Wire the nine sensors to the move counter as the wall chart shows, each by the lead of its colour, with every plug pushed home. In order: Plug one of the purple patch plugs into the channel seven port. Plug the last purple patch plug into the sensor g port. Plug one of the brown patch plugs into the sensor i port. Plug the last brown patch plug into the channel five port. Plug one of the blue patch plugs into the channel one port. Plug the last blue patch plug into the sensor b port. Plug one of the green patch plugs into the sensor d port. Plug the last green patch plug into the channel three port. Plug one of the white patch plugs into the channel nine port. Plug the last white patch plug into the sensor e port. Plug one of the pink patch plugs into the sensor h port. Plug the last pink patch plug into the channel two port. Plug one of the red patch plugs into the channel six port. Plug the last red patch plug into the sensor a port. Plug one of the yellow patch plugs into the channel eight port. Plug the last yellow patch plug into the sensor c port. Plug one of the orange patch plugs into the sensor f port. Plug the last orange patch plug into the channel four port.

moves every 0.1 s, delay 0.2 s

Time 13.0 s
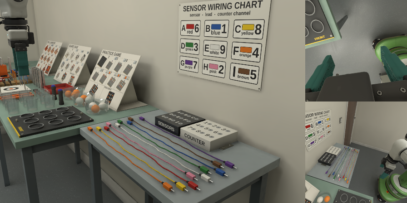C516 R392538460500600500552500415094e339501401

hold
B502502500
B507506500
B513512500
B519518500
B524523500
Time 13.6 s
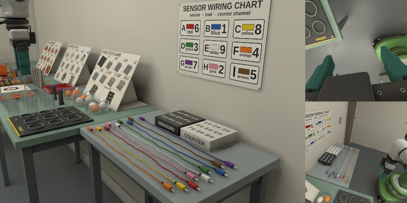C516 R393538464500600500552500415094e340501405

B529527500
R500500500 B534531501
B537534501
B539536500
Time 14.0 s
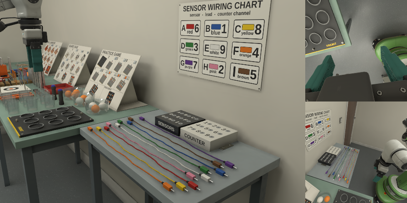C516 R398538482500600500552500415094e345501422

B540537500
B540537500
B539535500
B537533501
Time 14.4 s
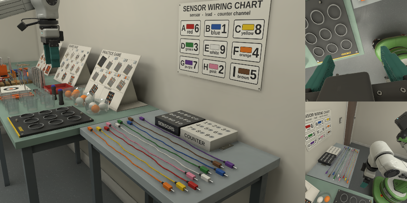C516 R405538508500600500552500415094e351501445

B533530501
B528526500
B523522500
B517516500
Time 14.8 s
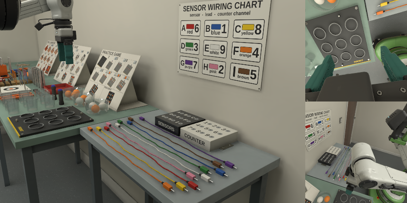C516 R410538526500600500552500415094e357501465

B511510500
hold
hold
hold
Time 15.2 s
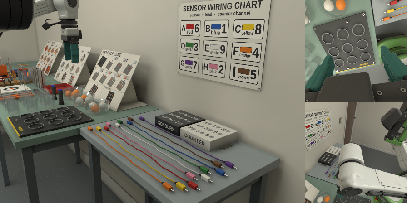C516 R412538531500600500552500415094e359501471

hold
hold
R502500500
R507500500500498499500
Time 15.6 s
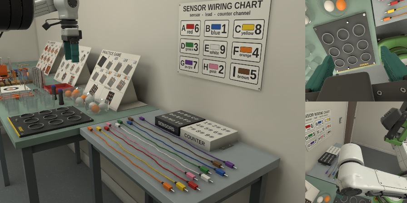C516 R412538531500600500552500415094e359501472

R515501501500496498500
R523502501499494496500
R531503501498491495500
R538504500498489495500
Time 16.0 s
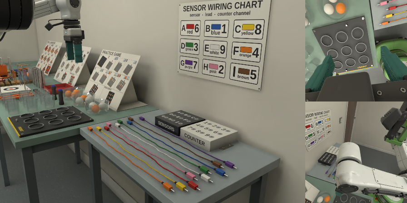C516 R418539531503600499557498418094e362503473

R546505498497488494500
R552505496496486493500
R557505494494484492500
R562506490492483492500
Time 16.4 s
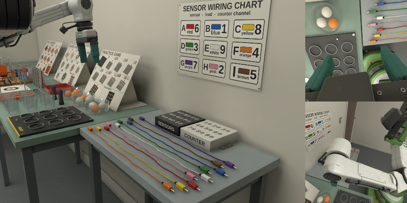C516 R436541531512599496570489430094e372508479

R565506486491481493500
R567506482489480494500
R569507478487480494500
R569507473485480495500
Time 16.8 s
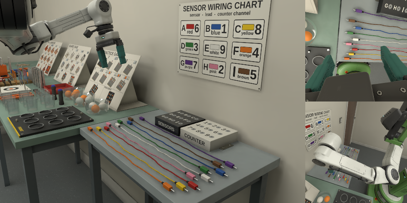C516 R464543525524596488585473454094e388514484

R568507469483480496500
R566507465482480498500
R563508462481480500500
R559507459480481502500
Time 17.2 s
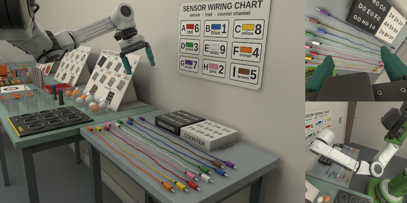C516 R496547510536589472592461493094e407522486

R554507458480482503500
R549507457481484505500
R544507457481485506500
R539506459483487507500
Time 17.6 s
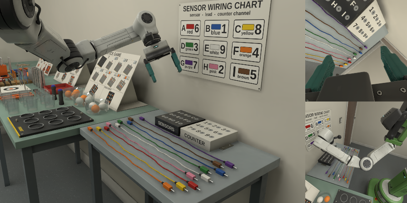C516 R516550494539582458592468524094e424529483

R533506462484488507500
R528505466486490507500e525514487
R523505470488492506500
R518504474490493506500
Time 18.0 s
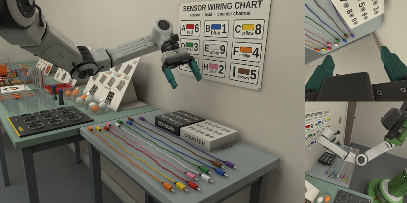C516 R531553478539575447588487546094e437535478

R513503480492494505500
R509502486495496503500
R505501493497498501500
hold
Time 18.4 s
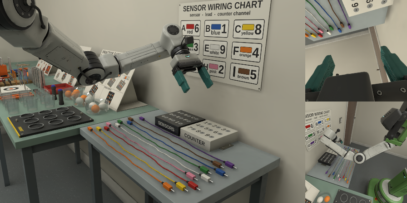C516 R537554469538571441584499554094e442538474

R500499500
hold
hold
R500501498500500500460
R503505491500500500460
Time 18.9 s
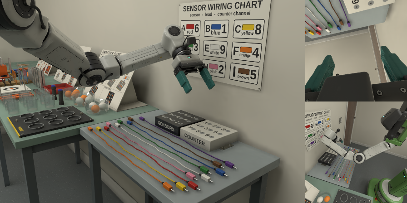C516 R538554469539570440584500554094e442538474

R506511483500500500460
R510518473
R514524465500499500500
R515527462500499500460
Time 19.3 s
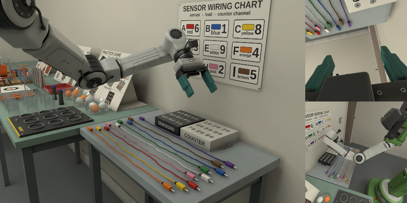C516 R541560460539571441584500554081e443542471

R514528462500499500460
R514528463500499500460
R514530464500499500463e504515483
R513532466500499500500e504514484
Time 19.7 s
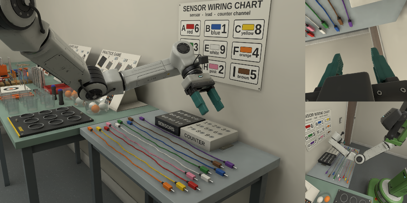C516 R547572444539571441583500556045e446550463

R512534468500498500500e503515482
R510537473e503515482
R508536479500498500500
R505529487
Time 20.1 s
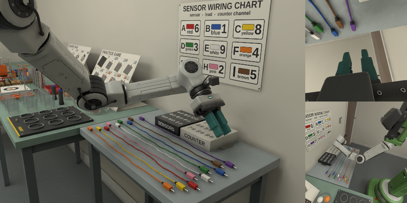C516 R552588431540571442582500557021e447556456

R502519494501499500500
R500510499
R500503500500499500500
hold
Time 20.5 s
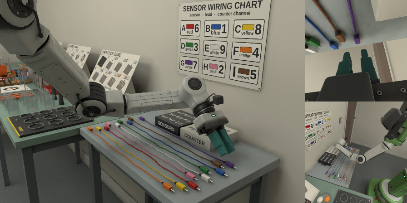C516 R553595429541571443581500558021e447559452

hold
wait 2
R502505501500501500496
R505510502500502500500
R504513502
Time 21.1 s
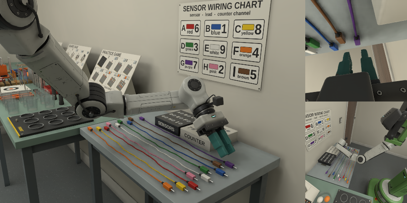C516 R553595429541571443581500559021e448559452

R501513501500501499506
R500511500500500499515
R500507500500500500500
R500504500
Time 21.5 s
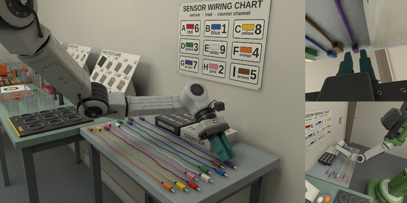C516 R554601429540571442582500557017e449560451

hold
R500500500500500500491
R500499500500500500467
hold
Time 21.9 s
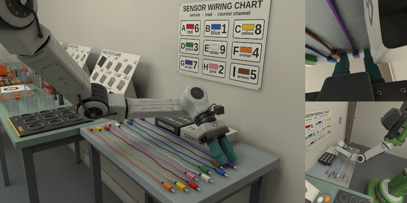C516 R555602430540571442582500557033e449560450

hold
hold
hold
hold
hold
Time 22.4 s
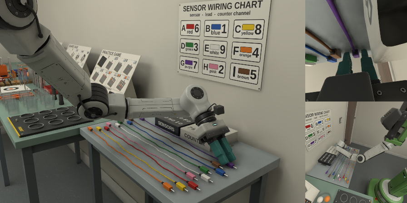C516 R555602430540571442582500557013e449560451

hold
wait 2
R499492500501500501500
R498481502503501502500
R496466508510503506500e507479521
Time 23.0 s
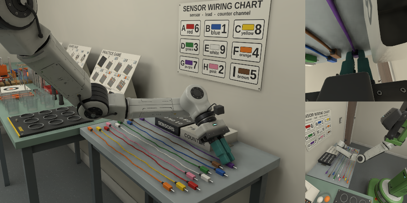C516 R555602430540571442582501557011e449559451

R493456515516505511500e514464532
R486452525521506514500
R480454534524506515500
R475458543525507515500
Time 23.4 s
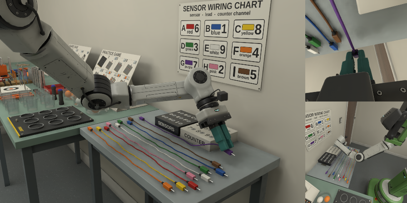C516 R552587434529584453585500553011e454547462

R472465549526507515500e508450528
R469472552527507514500e502452526
R468478553528507514500e498449525
R471485547526507513500e497448522
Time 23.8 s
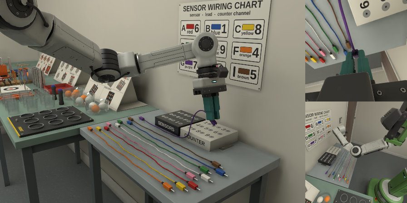C516 R542571453507599486589499545011e457527474

R476491539522506510500e497457516
R482496528513503506500e493477510
R489499518e492492506
R495500508
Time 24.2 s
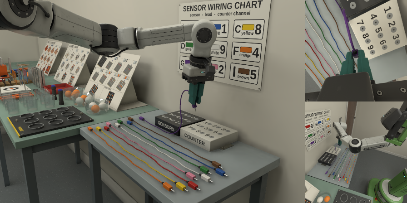C516 R530565472492597522593500536011e455510481

hold
hold
R503499503503500501500
R506499506507500503500
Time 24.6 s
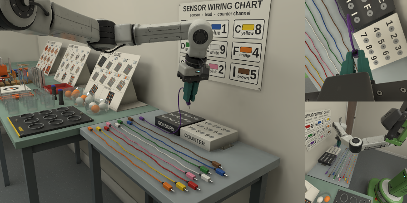C516 R528565474491597522593500536011e454510482

R508499508512500505500
R509501508515500505500e524482491
R509503506516500506500e526479489
R508505504516500506500e526488486
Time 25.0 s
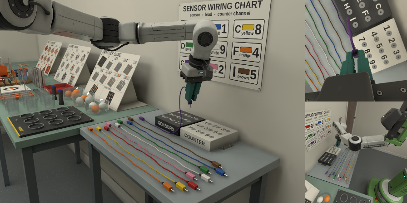C516 R532565477485592537593500536011e461505479

R506509502516500506500e525496484
R505512500516500506500e526496482
R504516499515501506500e525497481
R503520499512501505500e522505481
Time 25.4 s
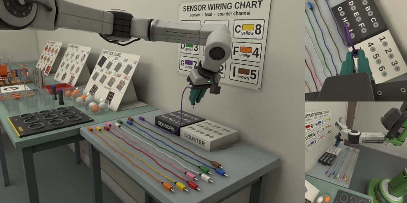C516 R534569478477579557593500536011e472502472

R501525499507500502500e512512487
R500528500e507516491
R500525500
R500518500
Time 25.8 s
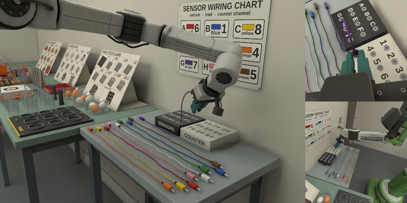C516 R535580478474571566593500536011e479506466

R500513499
R500509499
R500506499
R500504500
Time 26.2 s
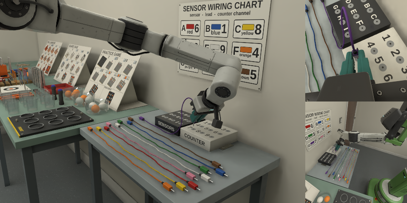C516 R535585478475571566593500536011e479510465

R500503500
R500504500
R500507500
R500509500
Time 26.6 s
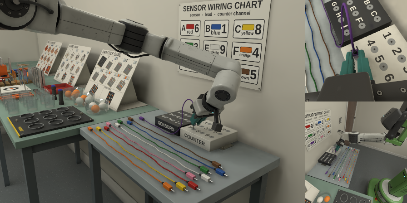C516 R535588478475571566593500536011e479511464

R500511500
R499511500
R499510500
R499505500
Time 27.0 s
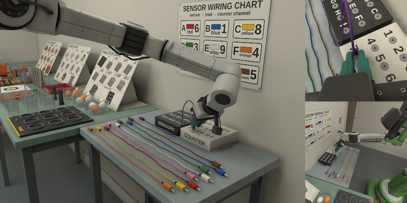C516 R535590478474570566593500536011e480513463

R500502500
R499499501
R499498501
hold
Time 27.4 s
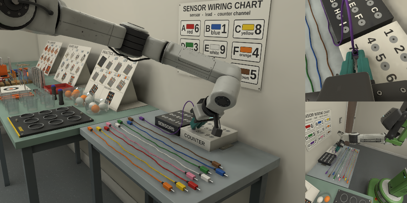C516 R535591478475571566593500536011e480513463

R500498500
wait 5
R500498500501500500514
R500498500501500500510
hold
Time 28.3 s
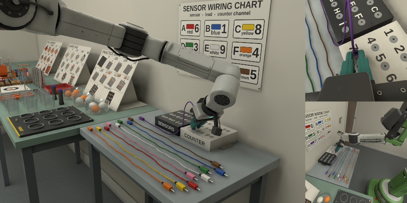C516 R535591478475571566593500536011e479513464

hold
hold
hold
R499498499
